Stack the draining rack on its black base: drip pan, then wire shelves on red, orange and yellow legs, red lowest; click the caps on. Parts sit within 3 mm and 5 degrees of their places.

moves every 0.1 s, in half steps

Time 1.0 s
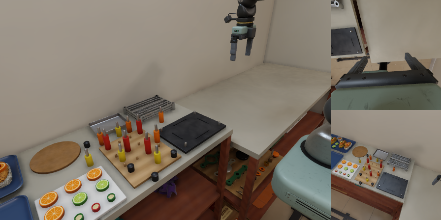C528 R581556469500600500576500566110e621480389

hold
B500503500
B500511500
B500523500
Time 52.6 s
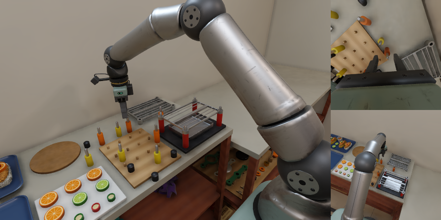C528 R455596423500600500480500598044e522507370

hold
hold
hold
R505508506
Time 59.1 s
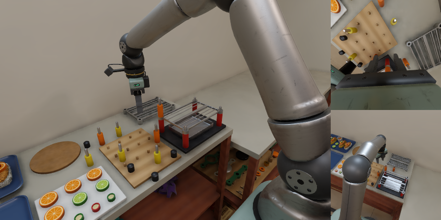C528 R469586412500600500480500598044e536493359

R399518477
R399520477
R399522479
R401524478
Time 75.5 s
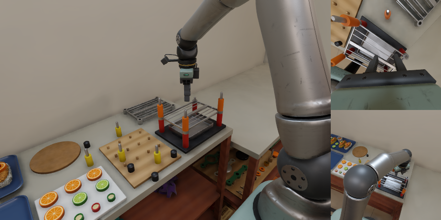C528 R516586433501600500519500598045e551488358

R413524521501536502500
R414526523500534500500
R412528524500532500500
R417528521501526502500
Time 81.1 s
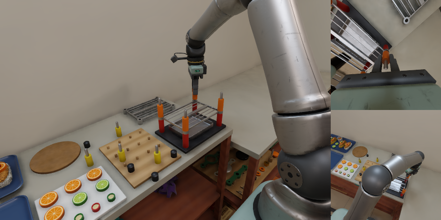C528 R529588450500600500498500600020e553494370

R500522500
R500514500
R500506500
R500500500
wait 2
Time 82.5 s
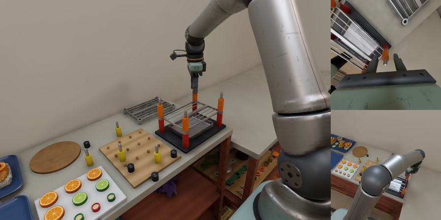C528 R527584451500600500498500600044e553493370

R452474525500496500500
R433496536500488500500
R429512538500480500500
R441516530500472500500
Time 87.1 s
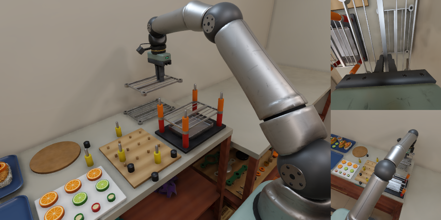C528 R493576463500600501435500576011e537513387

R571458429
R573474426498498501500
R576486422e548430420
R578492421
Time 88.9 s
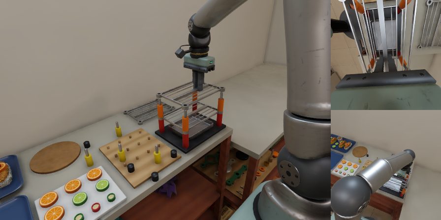C528 R529575427500600500435500576011e560483349

R500530500
R500528500
R500526500
R500518500
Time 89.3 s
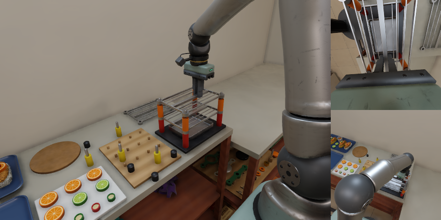C528 R529582427500600500435500576011e560484352

R500510500
hold
hold
R500498500
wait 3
R500500500500500500514
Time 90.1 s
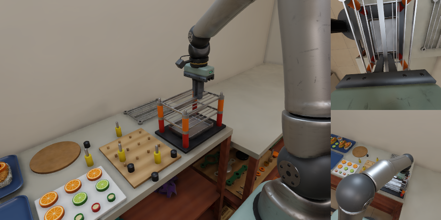C528 R529583427500600500435500576011e559484352

hold
hold
hold
R500494500
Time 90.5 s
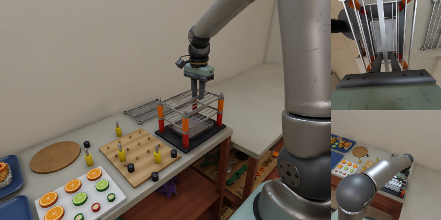C528 R529583427500600500435500576025e559484352

R499478498
R489464492502502499500
R467460478502504499500
R445466464500512500500
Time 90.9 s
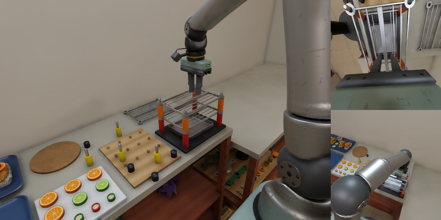C528 R524576424500600501437499577025e560483348

R430482451498524501500
R425494445500532500500
R426502446500536500500
R430508449498536501519
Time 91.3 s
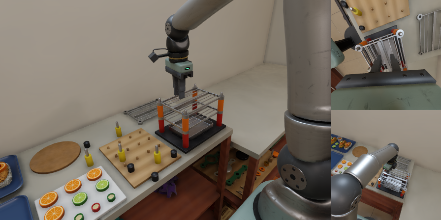C528 R508574412500600501458499591025e557482344

R433512452498538501500
R433510452500538500500
R433510452500538500500
R433512452500538500500
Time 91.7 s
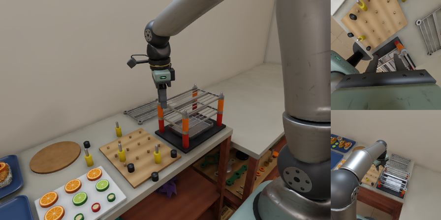C528 R493577402501600500486500599044e553482343

R434512454500538500500
R434512454499538503500
R434514454499538503500
R433514452500538500500
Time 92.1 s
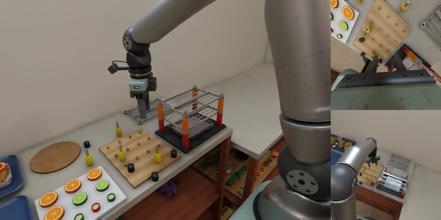C528 R478580391500600500515500599044e547484344

R433520452500538500500
R433526452500538500500
R433534452500536500500
R437544455499532503500
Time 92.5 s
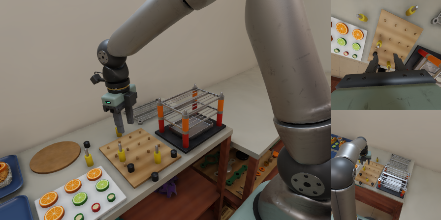C528 R463586380501600500542499591044e537487345

R450554464499522503500
R467552478500512500500
R484536490
R496516497
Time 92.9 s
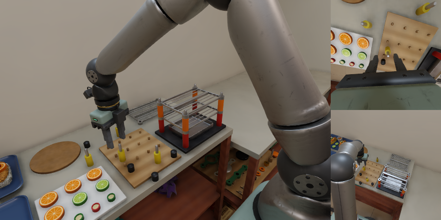C528 R457596376500600500549500587044e529491347

hold
R500502500
hold
R500500500
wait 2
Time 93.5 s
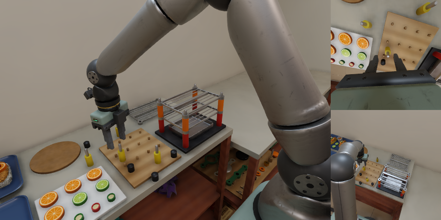C528 R457596376500600500549500587044e529491347

R505508506
R509522509
R508544507
R501558502
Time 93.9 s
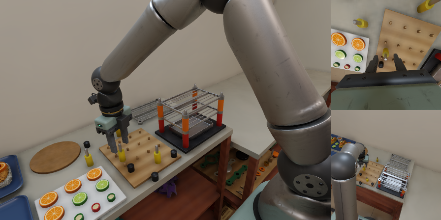C528 R458603377500600500549500587044e528492348

R500554500
R500540500
R500522500
R500510500
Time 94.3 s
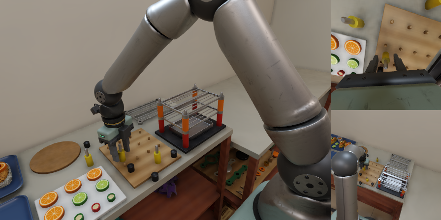C528 R458611377500600500549500587044e524495351

R500502500
hold
R500500500500500500460
R500500500500500500460
R500500500500500500461
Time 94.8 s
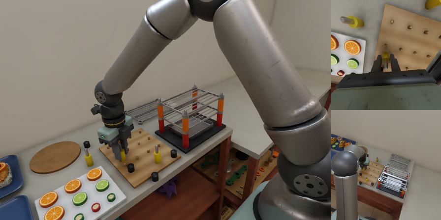C528 R458611377500600500549500587021e523495351

hold
R500498500
R500488500
R500472500
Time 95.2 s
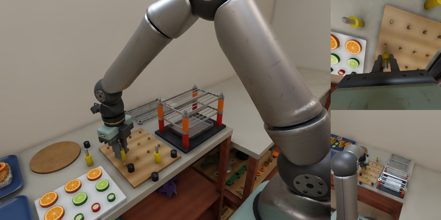C528 R458609377500600500549500587021e524495350

R503450501
R506430504500498500500
R518414509500496500500
R532406516500496500500
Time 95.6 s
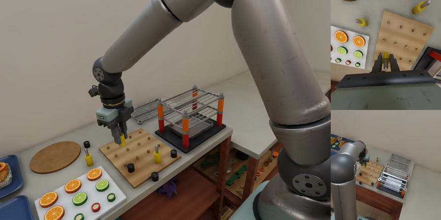C528 R461593379500600500547500588021e531490347

R550410525500494500500
R564422532499490498500
R575438538499488498500
R584452542500490500500
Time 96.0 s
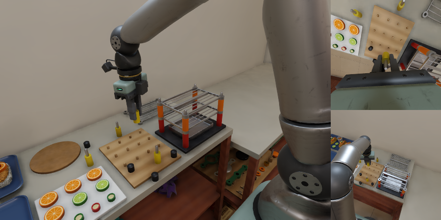C528 R476577386500600500541500591021e545484342

R590464546500490500500
R592472545499488498500
R593478547499488498500
R594482549500490500500
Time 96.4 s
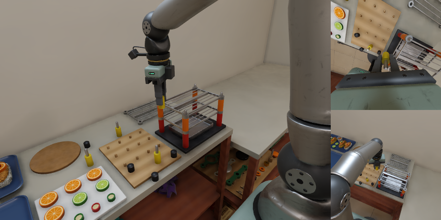C528 R497570397500600500533500595021e555481337

R594482549500490500500
R595482546502490499500
R593482547502490499500
R594482549499490498500
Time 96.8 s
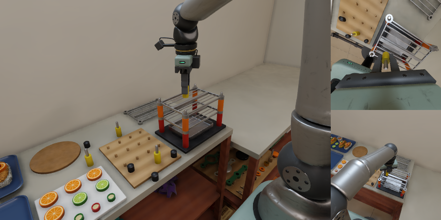C528 R517566407499600500525500597021e562480333

R594484549499488498500
R596484548500488500500
R595484546502492499500
R591486548502494499500
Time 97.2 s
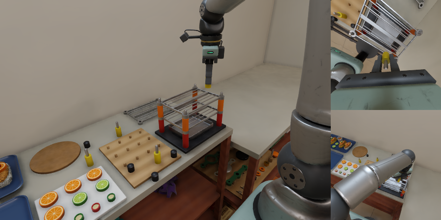C528 R539563418500600500518500598021e565479334

R581492541
R567498535499498498500
R541502521
R518506509
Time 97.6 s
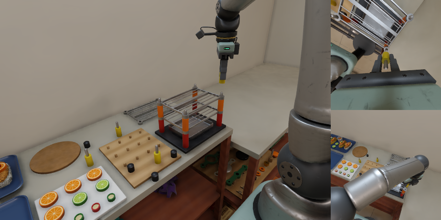C528 R551563424500600500516500599021e565480338

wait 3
R500500500
hold
hold
R500514500
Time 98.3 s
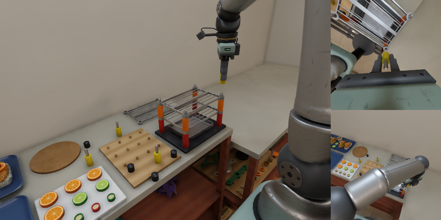C528 R551563424500600500516500599021e565480338

R500532500
R500540500
R500540500
R500534500
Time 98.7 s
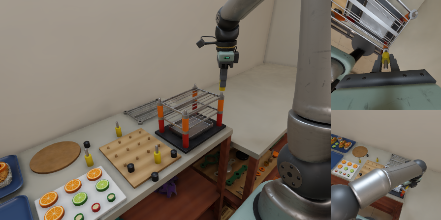C528 R551571424500600500516500599021e564481341

R500528500
R500524500
R500524500
R500520500
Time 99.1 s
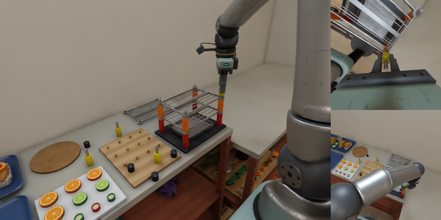C528 R551576424500600500516500599021e564481342

R500512500
R501506502
R501500502
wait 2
R500500500500500500523
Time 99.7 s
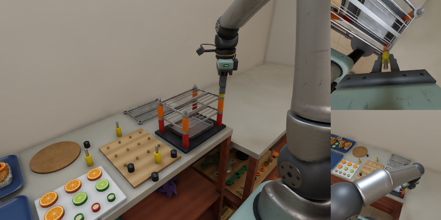C528 R551576424500600500516500599021e564481343

hold
hold
hold
R500490500
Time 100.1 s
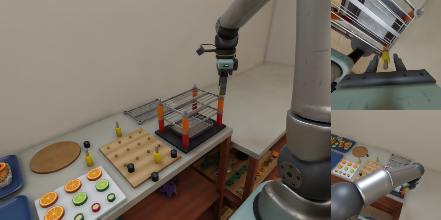C528 R551576424500600500516500599044e564481343

R500474500
R493452494
R482430486500498500500
R464432471
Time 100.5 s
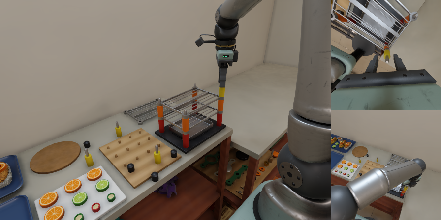C528 R549566423500600500516500599044e565480338

R442454452500496500500
R428482441500494500500
R422506437500494500500
R421522436500494500500
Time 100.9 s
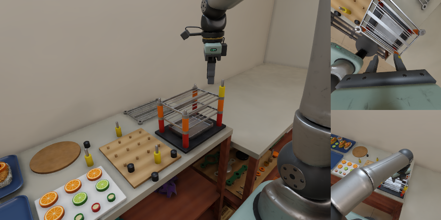C528 R535561411500600500512500599044e566479329

R421532436500494500500
R424536437498494501500
R424538438498494501500
R423538439501492502500
